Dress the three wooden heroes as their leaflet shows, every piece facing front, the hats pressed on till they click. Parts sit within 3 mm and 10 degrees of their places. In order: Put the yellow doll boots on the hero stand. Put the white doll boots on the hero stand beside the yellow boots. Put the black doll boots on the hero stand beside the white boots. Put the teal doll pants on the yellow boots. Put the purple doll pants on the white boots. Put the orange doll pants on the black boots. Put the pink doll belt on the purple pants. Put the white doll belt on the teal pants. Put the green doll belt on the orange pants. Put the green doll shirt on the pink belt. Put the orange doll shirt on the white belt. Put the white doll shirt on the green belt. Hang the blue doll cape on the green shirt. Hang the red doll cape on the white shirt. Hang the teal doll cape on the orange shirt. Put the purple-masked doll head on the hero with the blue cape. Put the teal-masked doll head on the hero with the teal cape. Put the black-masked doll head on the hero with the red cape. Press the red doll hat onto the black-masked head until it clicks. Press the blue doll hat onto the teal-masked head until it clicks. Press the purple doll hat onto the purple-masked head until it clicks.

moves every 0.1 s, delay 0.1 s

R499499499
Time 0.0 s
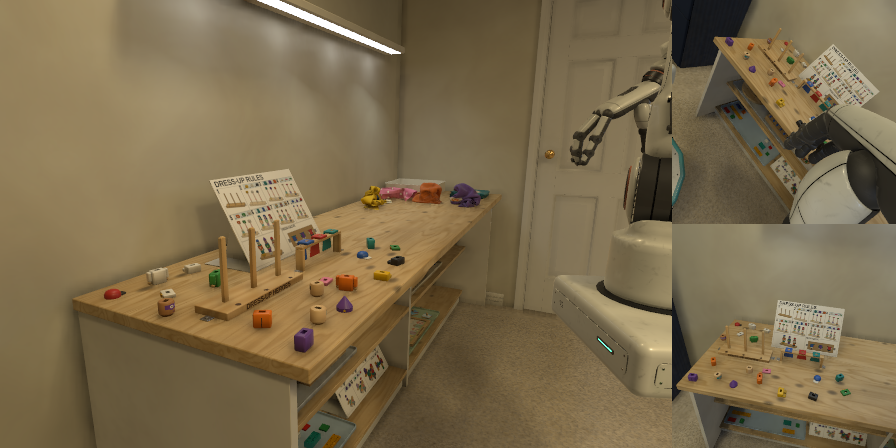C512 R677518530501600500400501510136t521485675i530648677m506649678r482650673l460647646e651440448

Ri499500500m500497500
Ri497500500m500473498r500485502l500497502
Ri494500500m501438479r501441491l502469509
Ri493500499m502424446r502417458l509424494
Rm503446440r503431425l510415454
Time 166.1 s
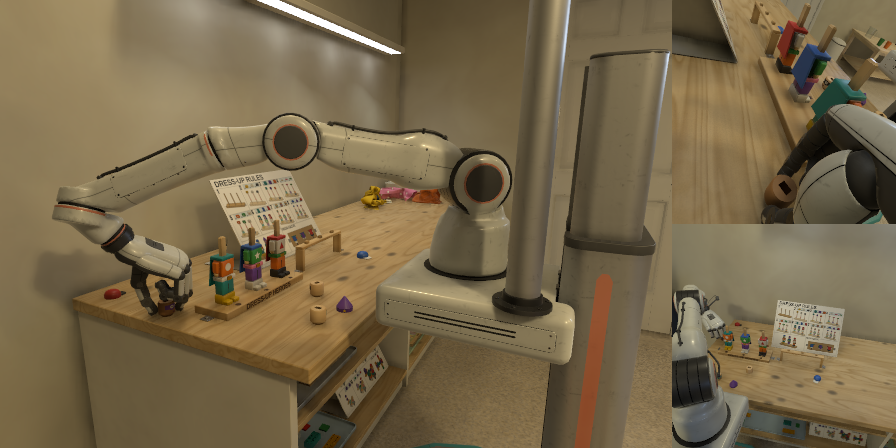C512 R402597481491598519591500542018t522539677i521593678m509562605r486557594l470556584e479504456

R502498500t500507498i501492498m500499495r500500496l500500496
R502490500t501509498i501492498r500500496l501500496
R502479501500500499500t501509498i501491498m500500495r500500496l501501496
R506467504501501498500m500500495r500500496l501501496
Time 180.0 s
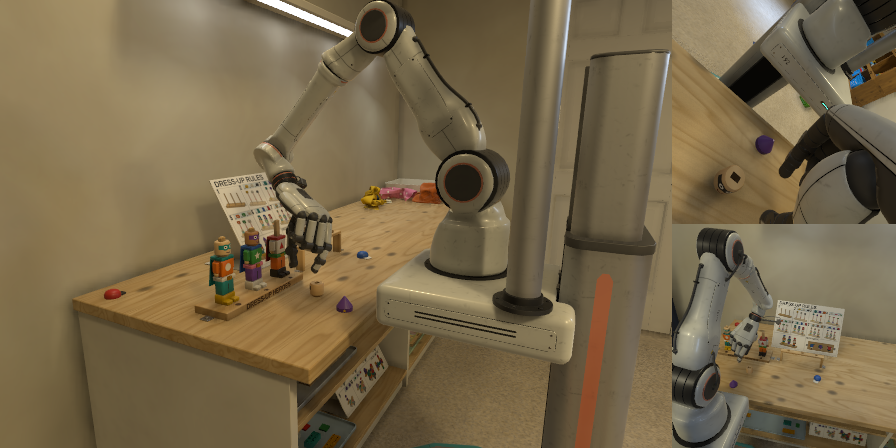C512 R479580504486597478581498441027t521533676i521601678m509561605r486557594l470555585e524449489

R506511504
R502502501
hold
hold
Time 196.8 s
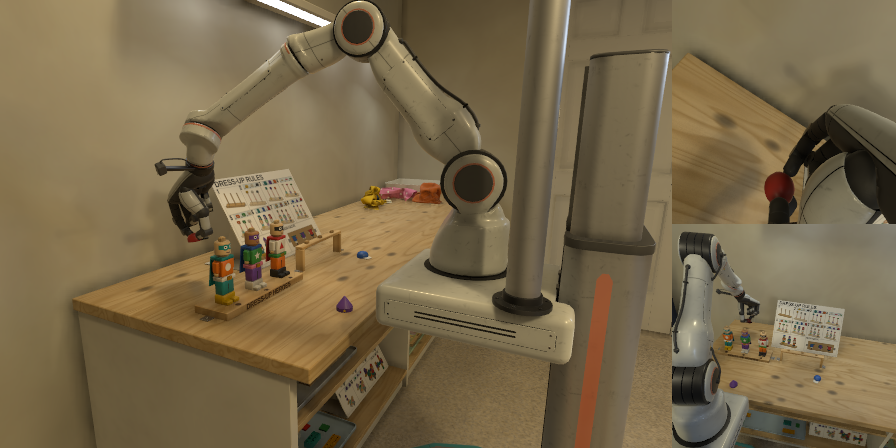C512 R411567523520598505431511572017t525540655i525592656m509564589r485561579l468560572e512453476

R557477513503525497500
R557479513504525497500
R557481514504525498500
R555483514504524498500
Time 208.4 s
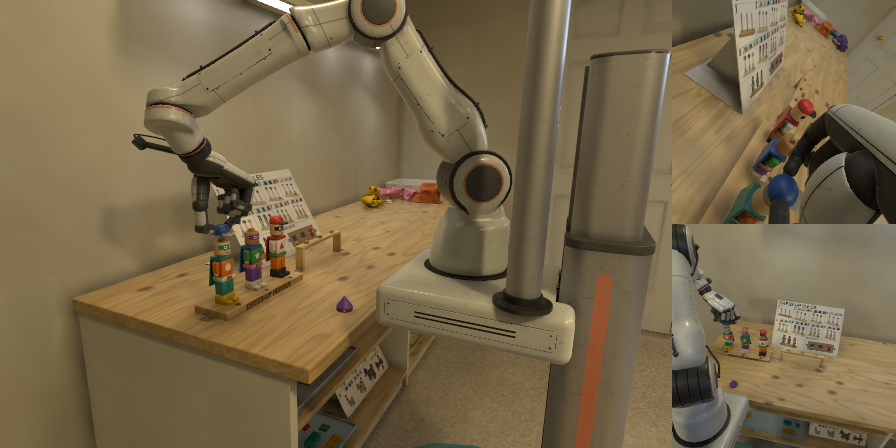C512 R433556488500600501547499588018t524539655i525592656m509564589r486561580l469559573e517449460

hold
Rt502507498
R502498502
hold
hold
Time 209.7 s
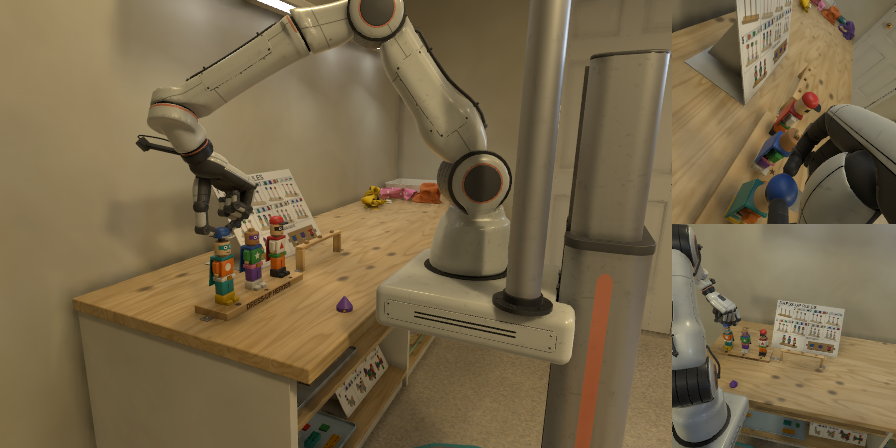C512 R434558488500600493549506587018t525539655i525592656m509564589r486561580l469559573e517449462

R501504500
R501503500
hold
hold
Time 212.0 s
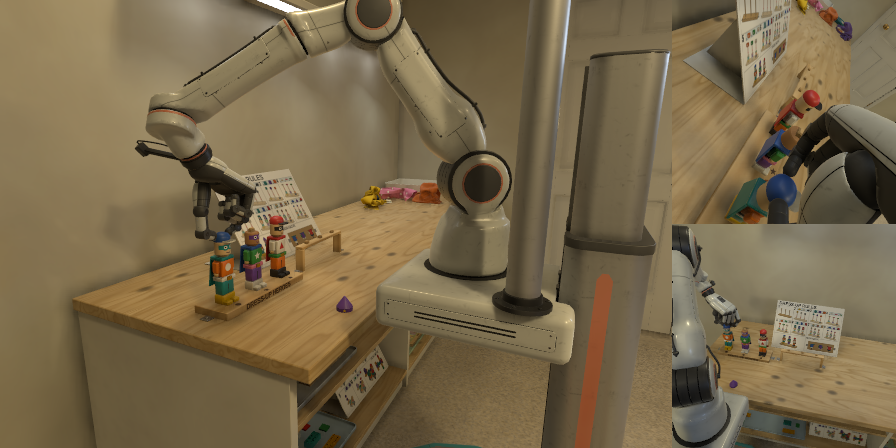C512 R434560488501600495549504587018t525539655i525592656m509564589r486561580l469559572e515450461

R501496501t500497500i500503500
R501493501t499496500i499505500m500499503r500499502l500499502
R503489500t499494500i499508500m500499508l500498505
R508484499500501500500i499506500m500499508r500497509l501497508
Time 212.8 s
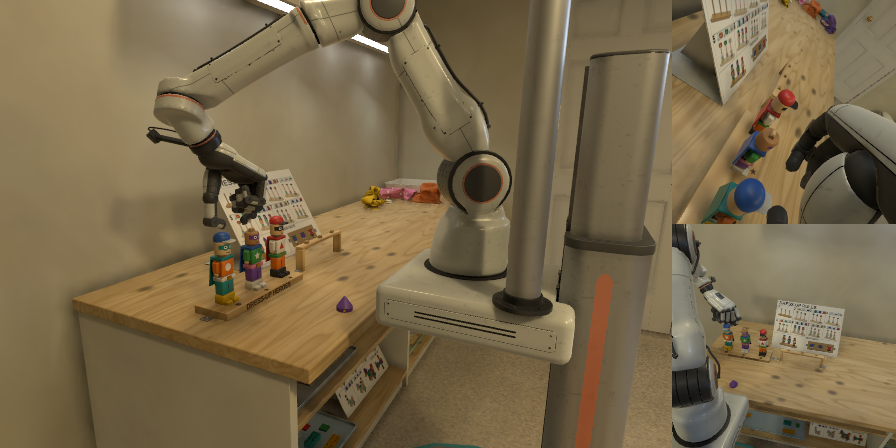C512 R443553487502600496558502582028t523532655i524601656m509562603r486558587l469556580e521446461

R562511492501518496500m500500502r500500503l500500502
R564513492501519496500r500500503l500500503
R563516492501519496500r500500503
R561520492501519496500
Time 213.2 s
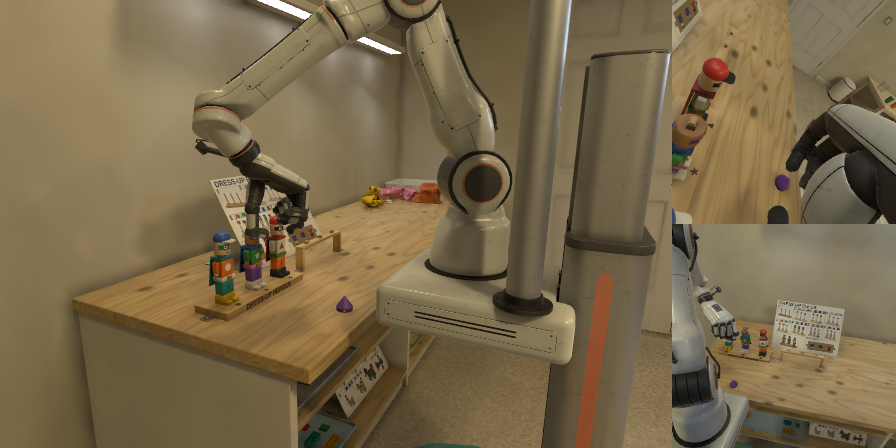C512 R469559484504600496578499563028t523532654i524601656m509562606r486558592l469556583e532441461

R559524492501519497500r500499502l501499501
R554531493502518499500
R548537494502517501500
R538539496502514502500
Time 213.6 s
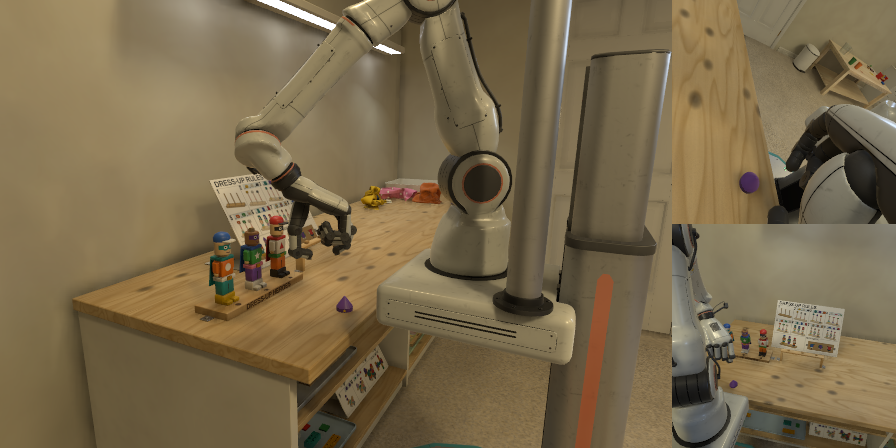C512 R493571480504600499592497540028t523532654i524601656m509562606r486557594l470555585e539438462

R527537499502511502500
R516531502501507502500
R508524504500504501500
R504512503
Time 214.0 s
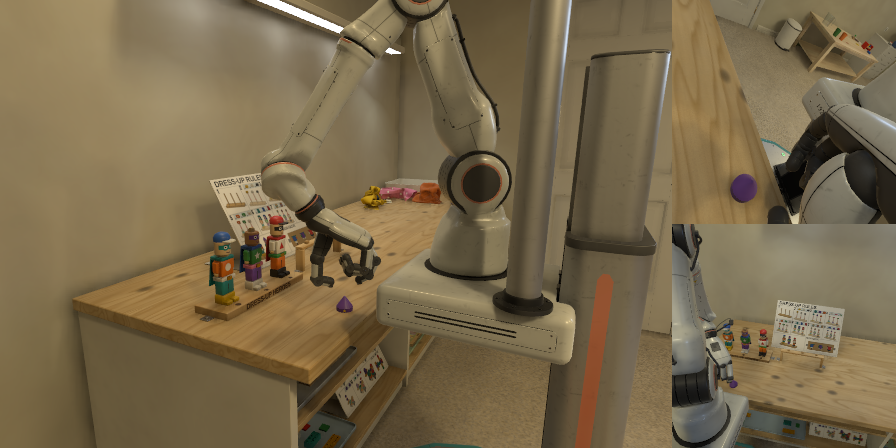C512 R503586480500600501597499526028t523532654i524601656m509562606r486557594l470555585e535439463

R501503501
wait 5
R500500500
hold
hold
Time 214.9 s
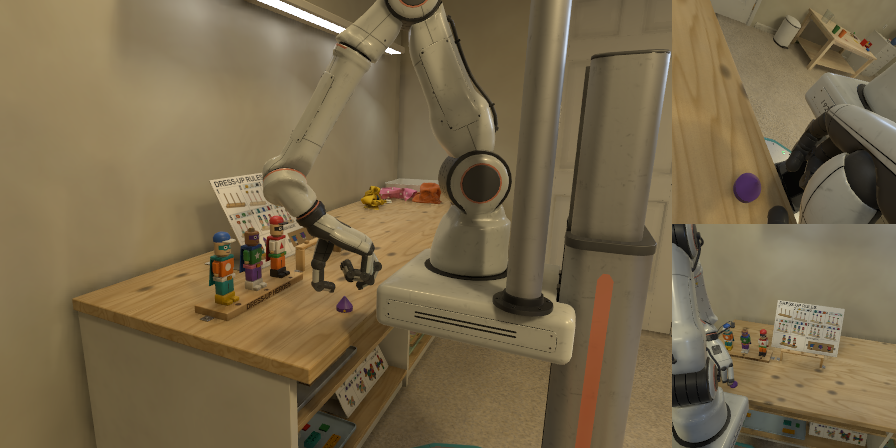C512 R503588481501600501597499525028t523532654i524601656m509562606r486557594l470555585e533440464

hold
R501492500
R501486499
R501496500
R501510501
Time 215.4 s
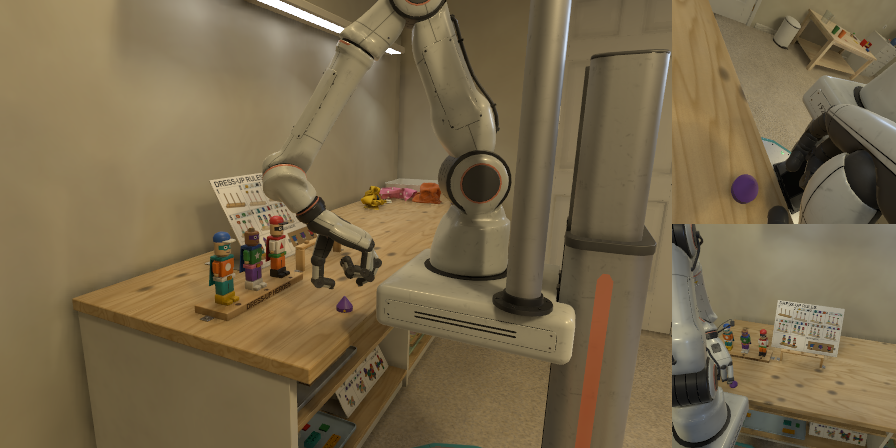C512 R503585480500600501597499525028t523532654i524601656m509562606r486557594l470555585e536439463

R501511502
hold
hold
hold
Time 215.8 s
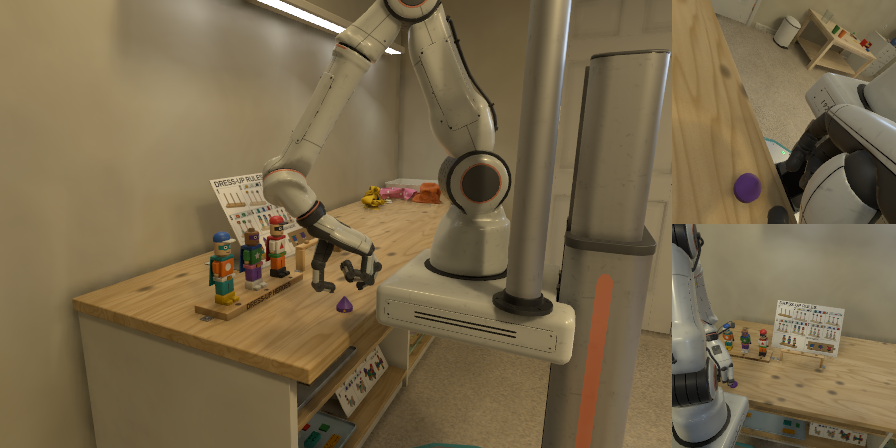C512 R503588481501600501597499525028t523532654i524601656m509562606r486557594l470555585e533440464

R500492499
R500486498
R501496500
R501510502
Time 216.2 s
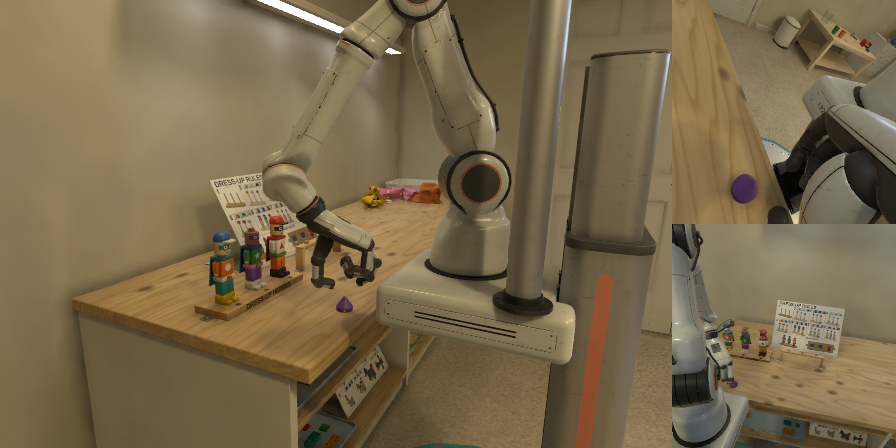C512 R503585480500600501597499525028t523532654i524601656m509562606r486557594l470555585e536439463

R501511502
hold
hold
hold
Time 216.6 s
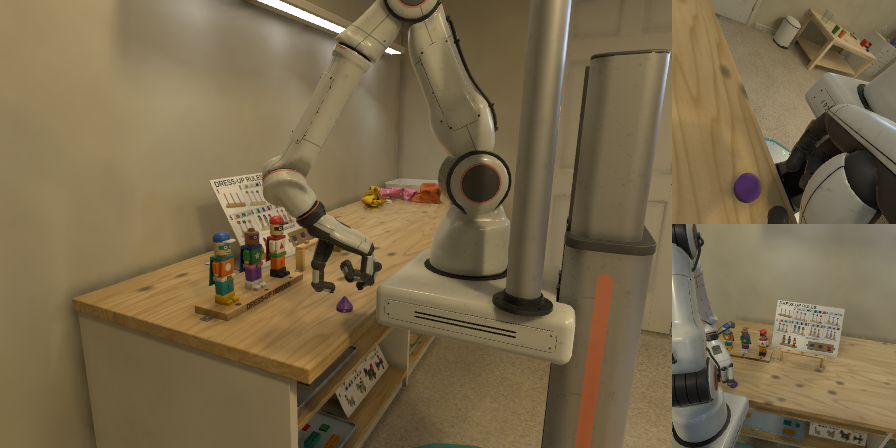C512 R503588481501600501597499525028t523532654i524601656m509562606r486557594l470555585e533440464

R500492499
R501486499
R501496500
R501510502
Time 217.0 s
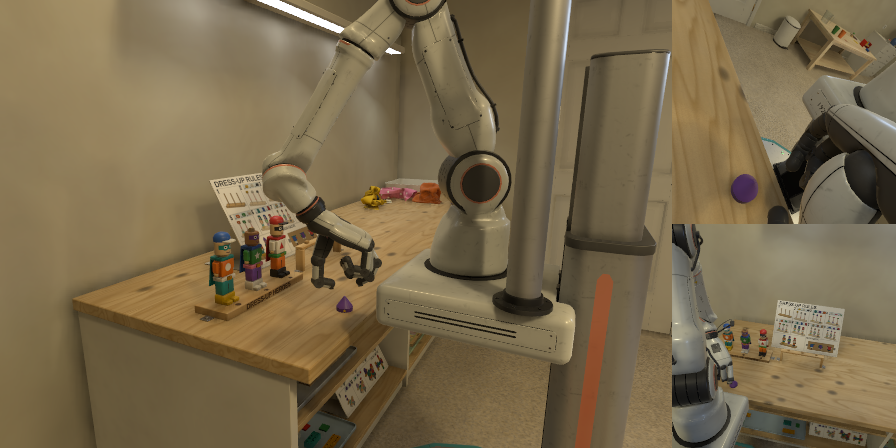C512 R503585480500600501597499525028t523532654i524601656m509562606r486557594l470555585e536439463

R500511502
hold
hold
hold
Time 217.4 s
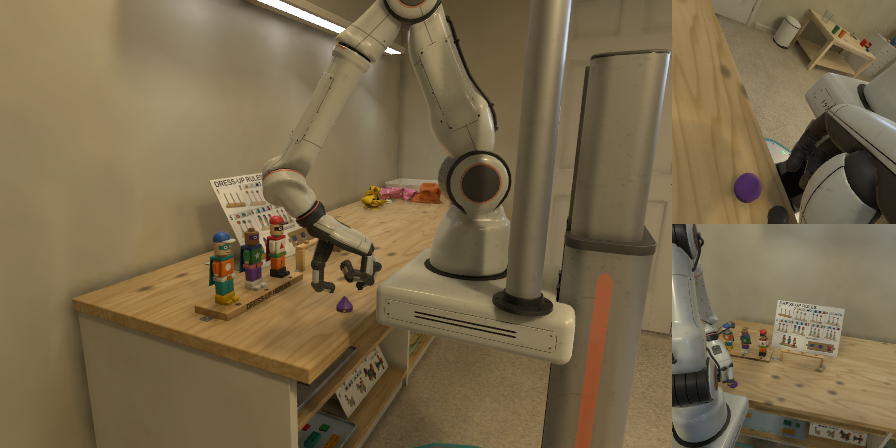C512 R503589481501600501597499525028t523532654i524601656m509562606r486557594l470555585e532440464

R501491499
R501486498
R501496500
R501511502
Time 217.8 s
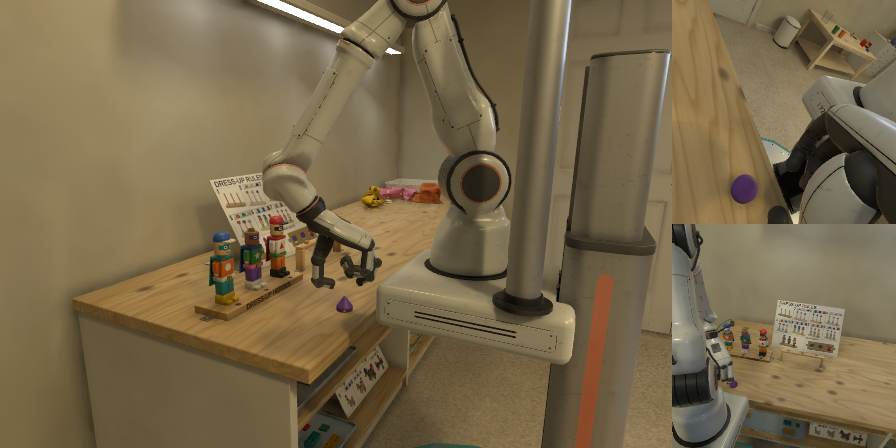C512 R503585480500600501597499525028t523532654i524601656m509562606r486557594l470555585e536439463

R500511502
hold
hold
hold
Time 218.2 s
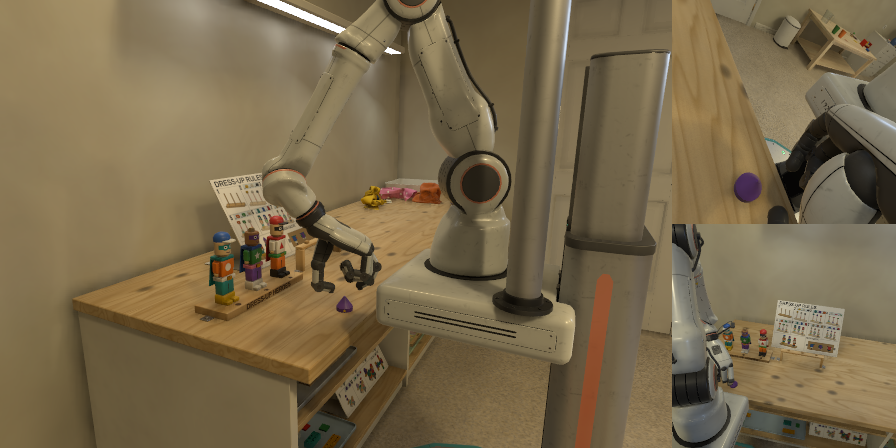C512 R503588481501600501597499525028t523532654i524601656m509562606r486557594l470555585e532440464

R500508510
R499517519500501501500
R499523518
R500524511500501500500t501505500i500497500
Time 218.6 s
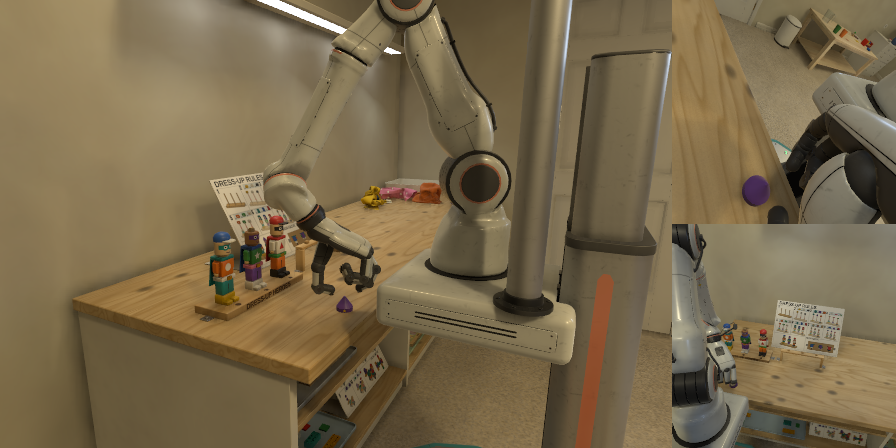C512 R503592485500600501597500525028t523532654i524601656m509562606r486557594l470555585e529442465

R501522505500501500500t501508500i500495500
R501517502
R501509501i500495500
R501503501i500495500
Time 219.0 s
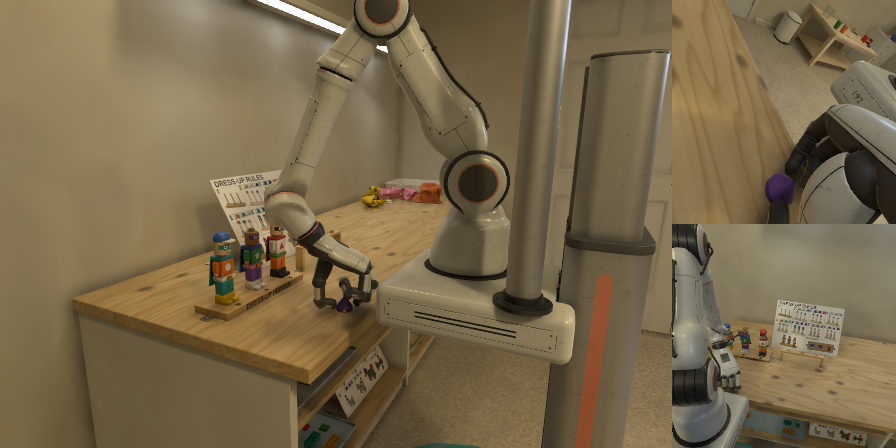C512 R503602488501600500597499523020t524538654i524597656m509562606r486557594l470555585e520447468

Rt500496500
R500501500t500498500i500499500m500500499r500500499
Rt500502499i500499499m500500497r500501497l500501497
Rt500505498i500496498m500499495r500500496l501500496
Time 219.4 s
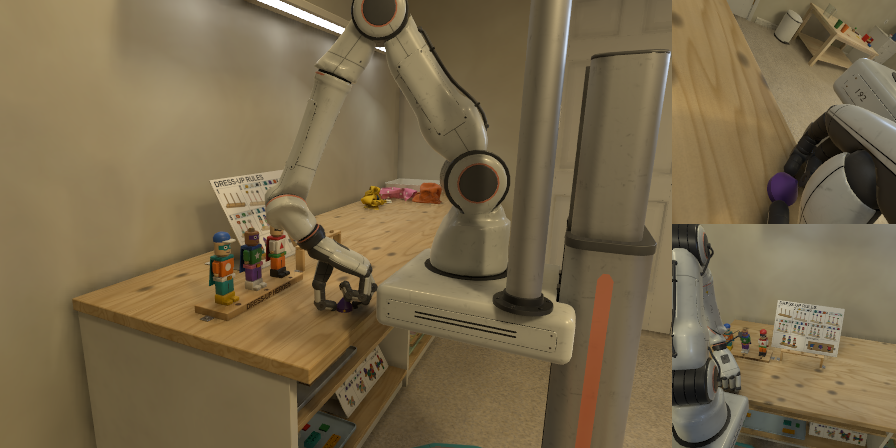C512 R503603488500600501597499524020t524537654i524594656m509561605r486557594l470555585e519447468

R500498500t500505499m500500495r500500496l501501496
R499490501t501505499i501495499m500500495r500500496l501501496
R496480502500498500500m500500495r500500496l501501496
R488471506499492500500i501495499m500500496r500501496
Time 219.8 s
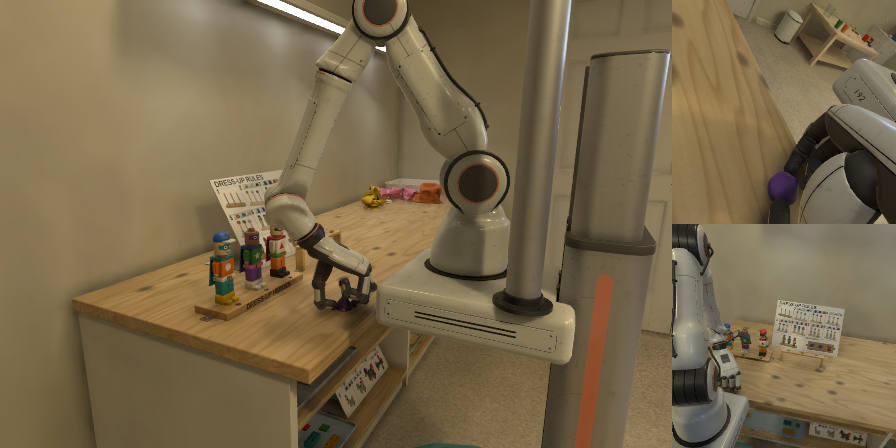C512 R502601488500600501597500524017t524539654i524593655m509561599r486557589l470556580e521446468

R478465510499487500500t500505499m500500496r500501496l500501497
R468460514499482500500t500506499i501494499m500500496r499501496l500501497
R461458516499478500500m500500496r499501496l500501497
R457459518499475501500
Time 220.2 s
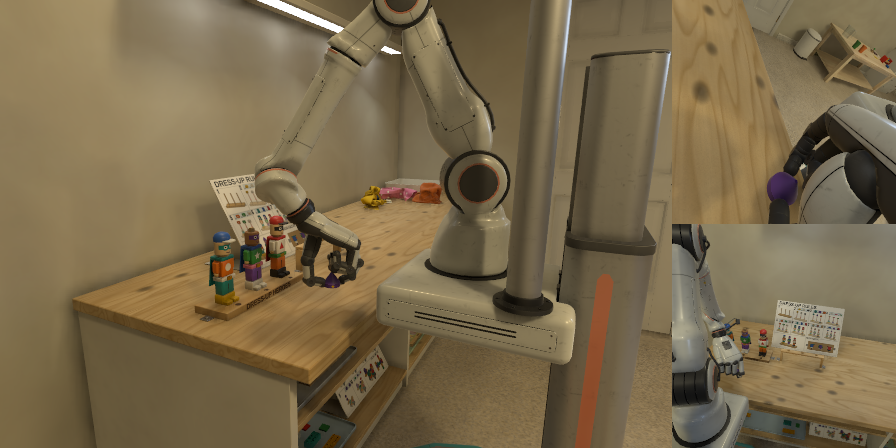C512 R494587492500600499591501540016t524539654i525592656m509561594r486558584l470558576e530441466

R456461518500475501500t501506498m500502498r500502498l500501498
R455461519501474501500
R454462519502474502500
R455465519502474502500m500501499r499502498
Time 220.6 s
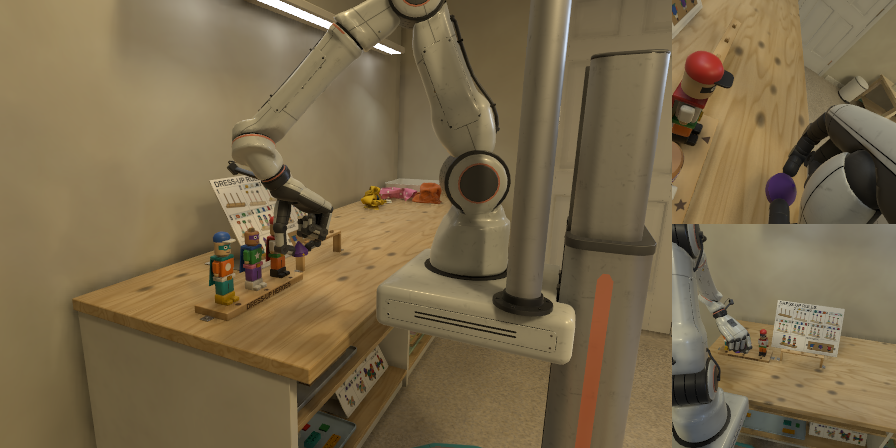C512 R474569499500600497570502571017t524539655i525592656m509563590r486559581l469559573e536439465

R454467520503474501500
R457474519503476501500
R462483517502479501500
R472495514502484501500
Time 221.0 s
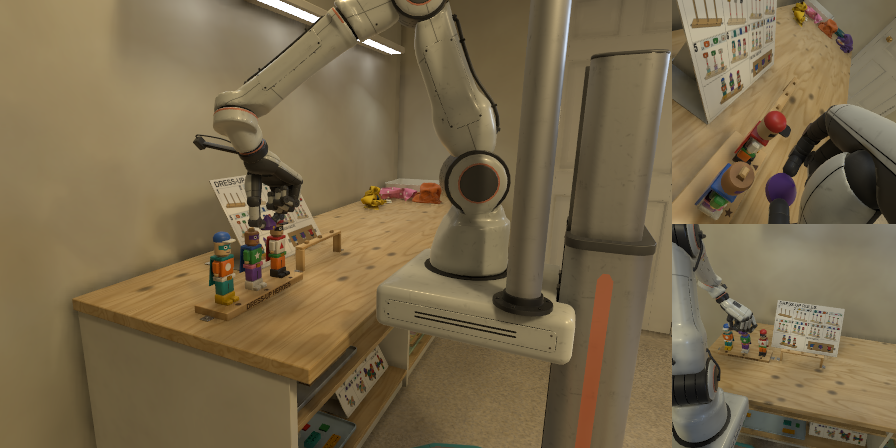C512 R455556507500600498540501592017t524539655i525592656m509564589r485561579l469559572e536439465

R481504510502489501500
R490505505501494501500
hold
hold
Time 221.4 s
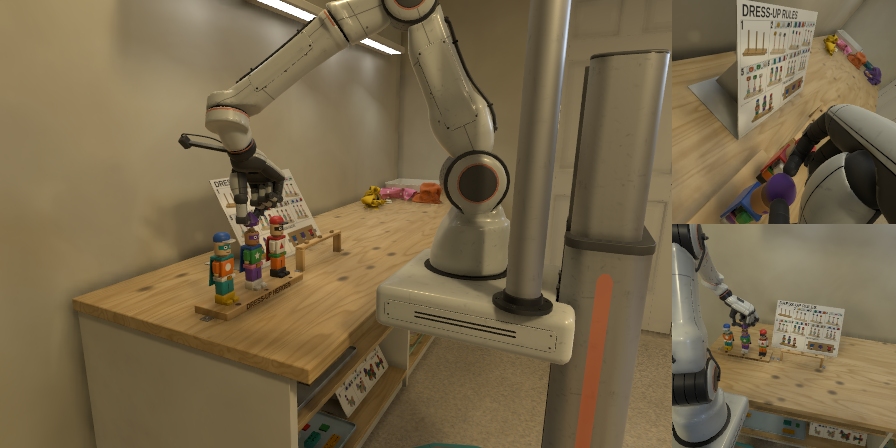C512 R446556512501600500523500597017t524539655i525592656m509564589r485561579l469559572e533440466

R502499500501500502500
hold
hold
hold
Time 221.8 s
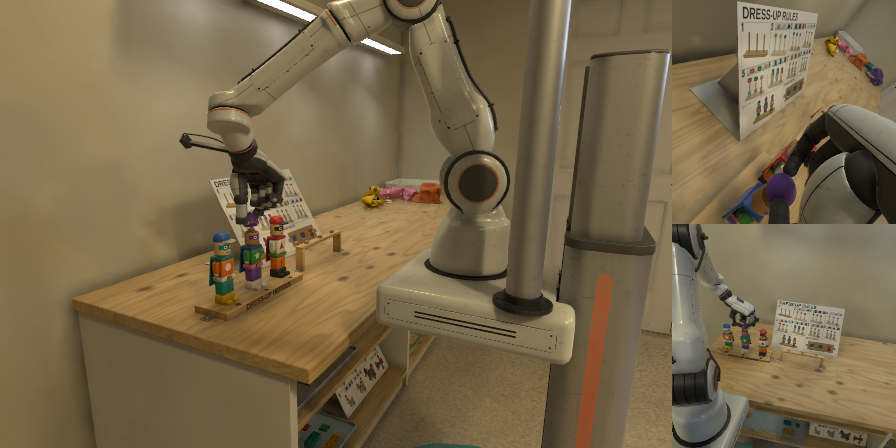C512 R446556512499600501523500597017t524539655i525592656m509564589r485561579l469559572e533440466

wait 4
R502499501498500500500
R502501501494499502500
R502501502493499503500
R502501501
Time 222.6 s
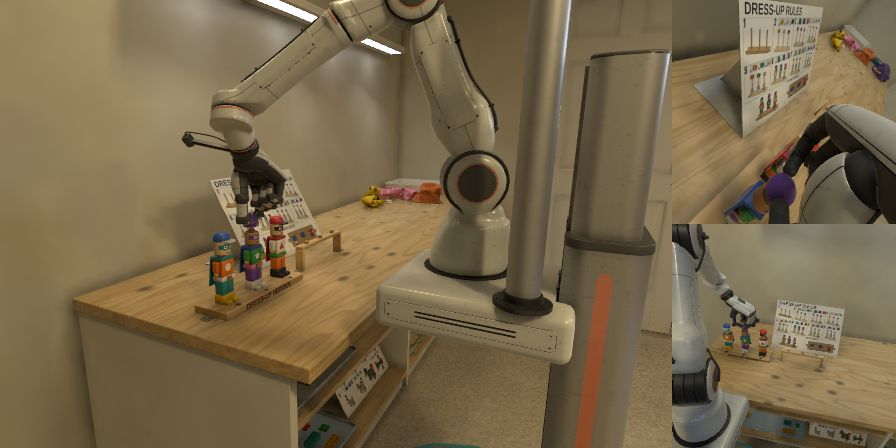C512 R446557512498600495522505597017t524539655i525592656m509564589r485561579l469559572e534440467

R501502500499500500500
R501504500
R501505500
R501504500
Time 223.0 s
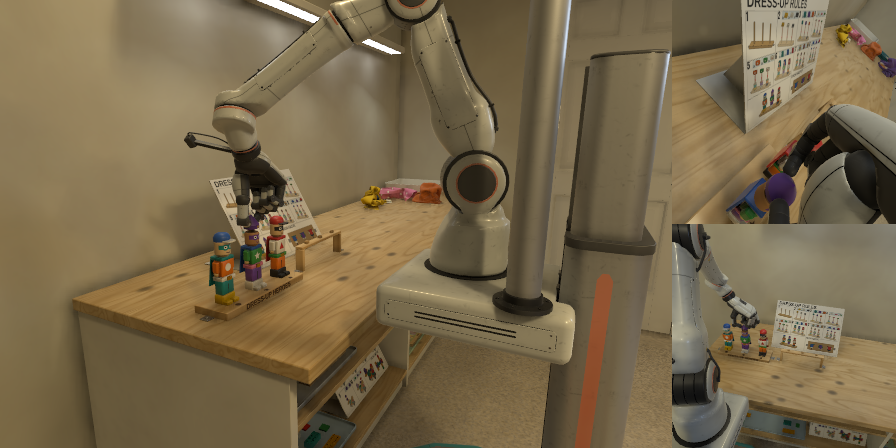C512 R446558512498600493522507597017t524539655i525592656m509564589r485561579l469559572e535440467

R501503500
hold
hold
hold
R501503500t501508497i500494498
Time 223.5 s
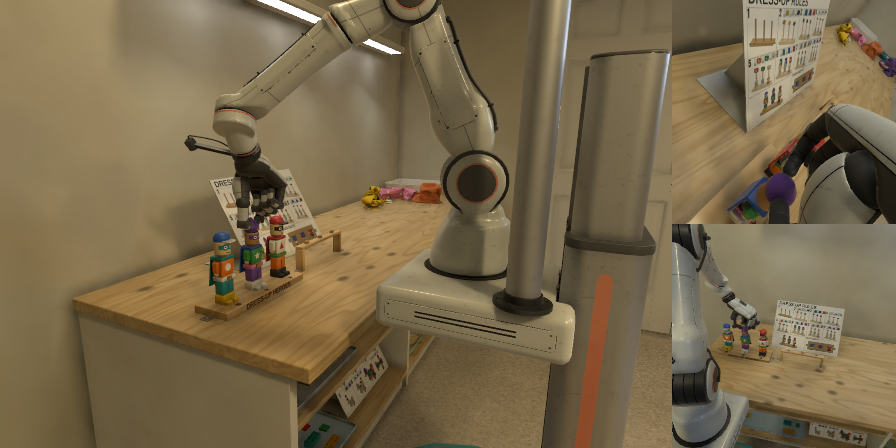C512 R446559512498600493522507597017t524539655i525592656m509564589r485561579l469559572e534440467

R501506500
R502506500499500500500t502509497i501493497
R502505501498500501500
R502505501495500501500
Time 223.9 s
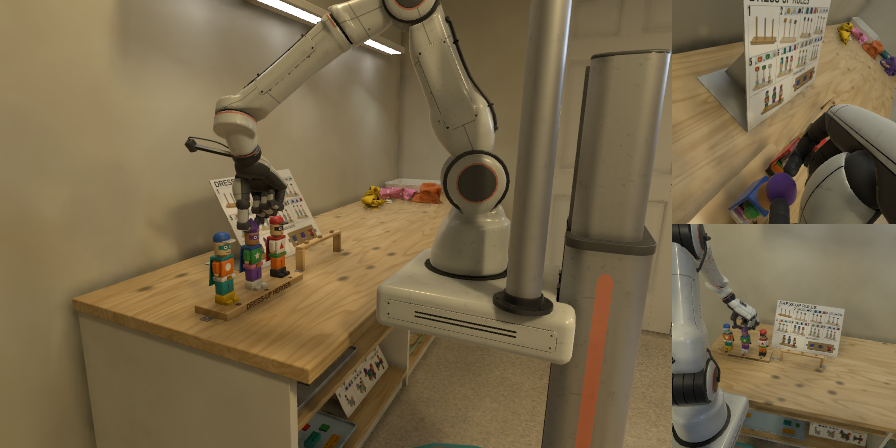C512 R446560512497600492522508597017t524539654i524592656m509564589r485561579l469559572e533440467

R502504501495500501500i501493498
R501502500499500500500
R501500499503500499500
R501497499505500498500
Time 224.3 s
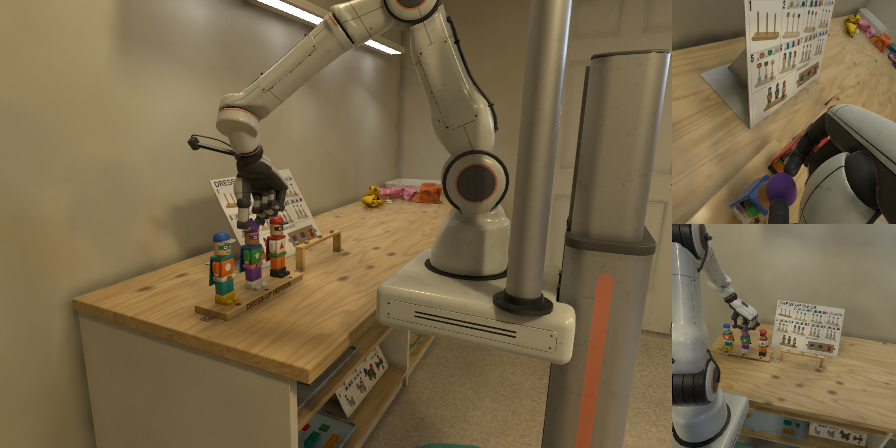C512 R446561512496599489522511597018t525539655i525592656m509564589r485561579l469559572e534440468

R501495499505500499500
hold
hold
hold
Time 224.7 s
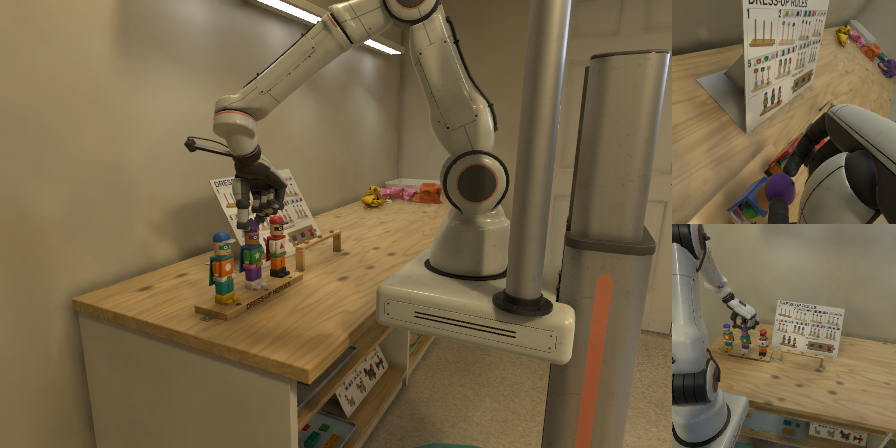C512 R446560511498600494522506597017t525540655i524592656m509564589r485561579l469559572e534440467

R501497500t500504499i501496499
R501496500t500500499i500499500
R501495500t500499500i500501500
R501496500t500498500i500502500
R501494500t500497500i500503499
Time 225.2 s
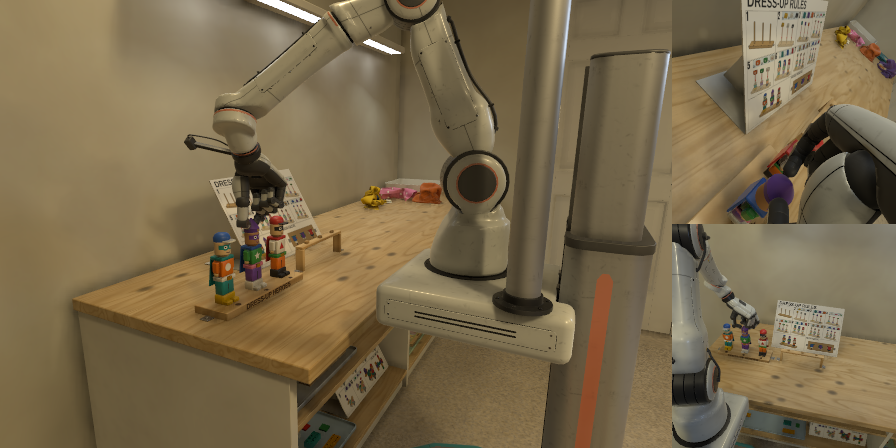C512 R446559511497600494522506597017t525539655i524592657m509564589r485561579l469559572e534440467

R501490500t499493500i499507500m500499506r500498505l500499502
R502484500i499507500m500499508l501497508
R506479499t499500500i499501500m500500508r501496506l500499506
R517477493501500500500t498497502i499504502m500500508r500499507l500499503
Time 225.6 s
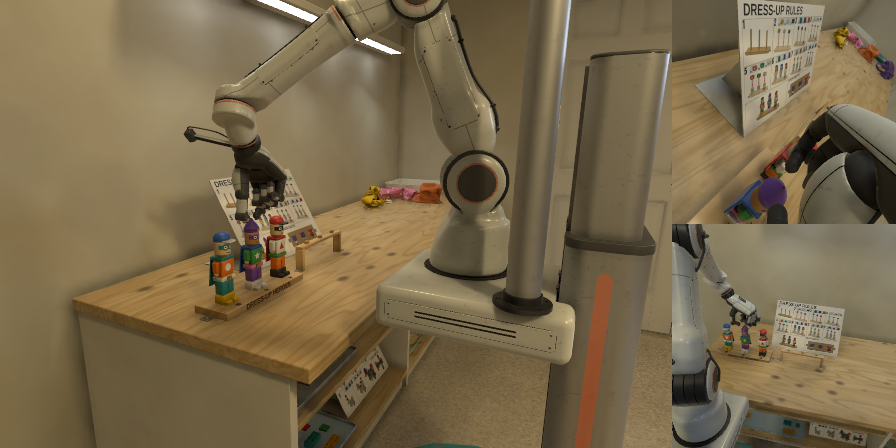C512 R446553511497600494522506597027t524533655i524600656m509563596r486559584l469557578e536439467

R530476487t496492511i498508512m500499507r500499506l500500502
R539476483t497488518i498510520m500499506r500500506l501500502
R541476483t499490517i499507516r500500503l501500502
R538478485t502495509i500503507r500500503l501500502
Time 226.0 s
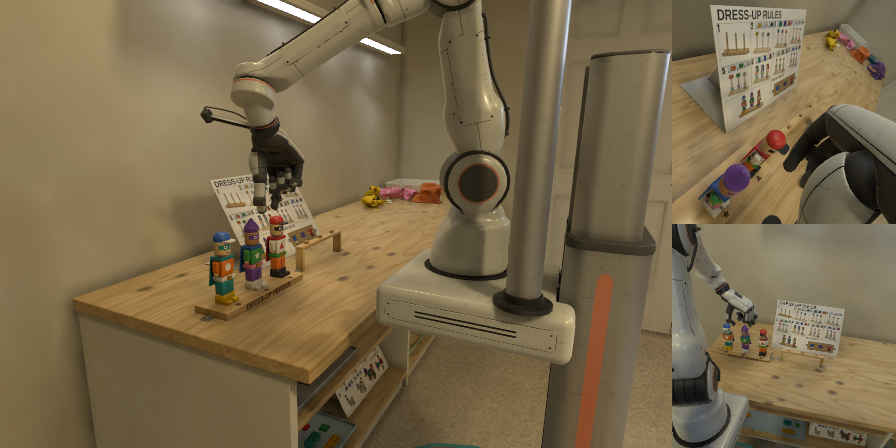C512 R459543506496600496522505598041t521523670i521610674m509562605r486557592l469557581e551435464

R532482487499500498500t501499503i500504502l500500502
R526485489t501500500l500500502
R519488492t500498501l500499502
R511493496t499497500
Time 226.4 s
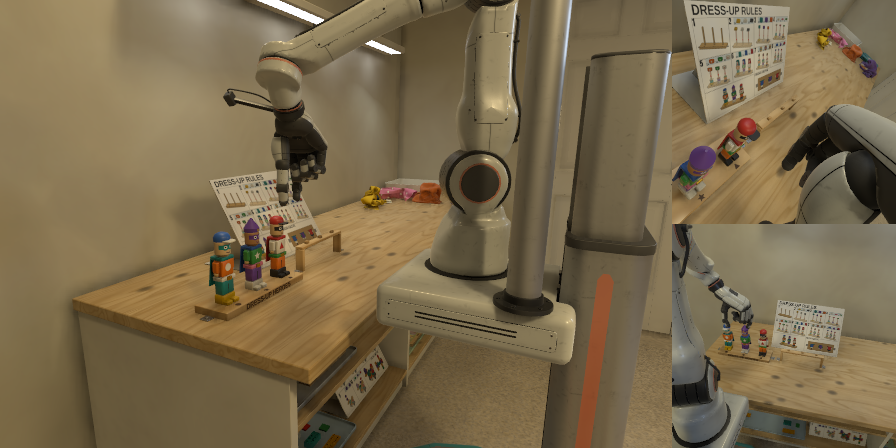C512 R472535500497600495522505597046t522521676i521614678m509562605r486557594l469557583e568434461

Rl501499501
hold
hold
hold
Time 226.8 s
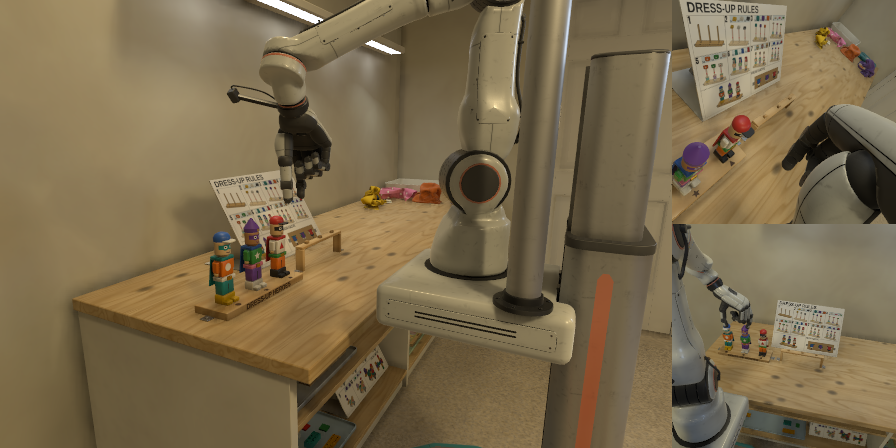C512 R474534500498600495522505597049t521518676i521614678m509562605r486557594l470555584e571434461

hold
hold
hold
hold
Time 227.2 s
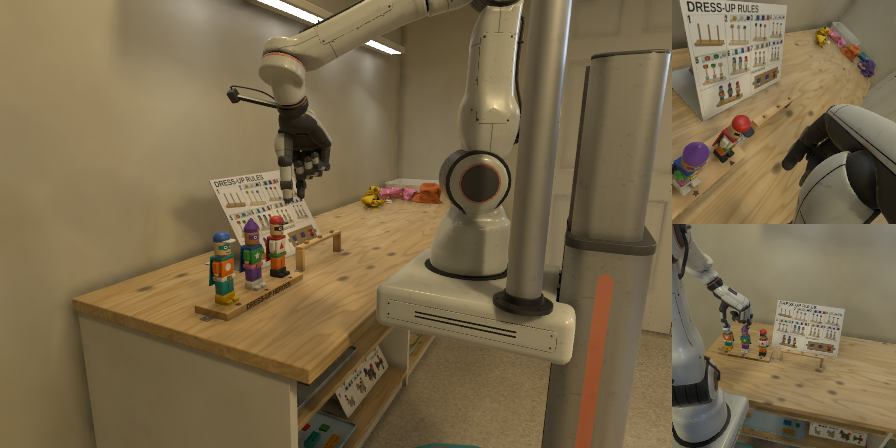C512 R474534500498600495522505597049t521518676i521614678m509562605r486557594l470555584e571434461

hold
hold
hold
hold
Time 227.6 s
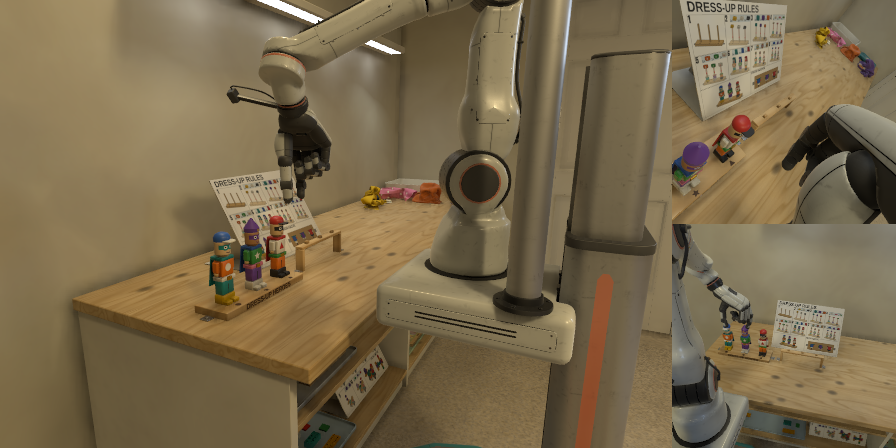C512 R474534500498600495522505597049t521518676i521614678m509562605r486557594l470555584e571434461

done
